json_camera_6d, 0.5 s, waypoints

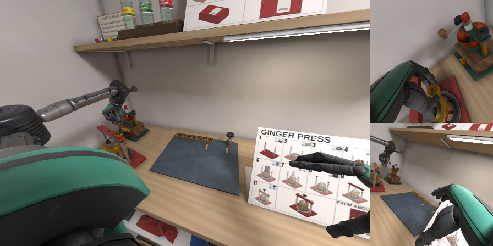R 257 140 244, -44 49 76, -15 -87 47, 96, tips 15 -12 123, 21 106 124, 4 106 125, -13 107 122, -28 104 102. L -365 -3 685, 5 87 48, 92 14 -35, 21, tips 15 -28 124, 24 -65 125, 6 -64 125, -10 -43 56, -22 -42 51. Base. Head 46 26. Camera 526, -5 -87 -48
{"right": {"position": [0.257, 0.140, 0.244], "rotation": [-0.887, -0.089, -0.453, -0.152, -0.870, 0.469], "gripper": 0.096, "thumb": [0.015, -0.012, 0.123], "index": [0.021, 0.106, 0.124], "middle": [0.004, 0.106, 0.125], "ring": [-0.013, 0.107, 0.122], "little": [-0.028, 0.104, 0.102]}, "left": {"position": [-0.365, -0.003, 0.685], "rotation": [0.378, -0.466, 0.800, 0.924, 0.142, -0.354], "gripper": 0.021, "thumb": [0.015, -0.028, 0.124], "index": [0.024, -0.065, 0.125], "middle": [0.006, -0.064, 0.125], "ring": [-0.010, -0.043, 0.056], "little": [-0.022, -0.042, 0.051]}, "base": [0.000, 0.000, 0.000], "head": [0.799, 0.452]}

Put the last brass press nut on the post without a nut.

{"right": {"position": [0.257, 0.141, 0.245], "rotation": [-0.887, -0.090, -0.453, -0.152, -0.870, 0.470], "gripper": 0.096, "thumb": [0.015, -0.012, 0.123], "index": [0.021, 0.106, 0.124], "middle": [0.004, 0.106, 0.125], "ring": [-0.013, 0.107, 0.122], "little": [-0.028, 0.104, 0.102]}, "left": {"position": [-0.460, -0.019, 0.660], "rotation": [0.338, -0.470, 0.815, 0.940, 0.120, -0.320], "gripper": 0.006, "thumb": [0.016, -0.039, 0.121], "index": [0.023, -0.058, 0.123], "middle": [0.006, -0.058, 0.123], "ring": [-0.010, -0.043, 0.056], "little": [-0.021, -0.040, 0.052]}, "base": [0.000, 0.000, 0.000], "head": [0.797, 0.450]}
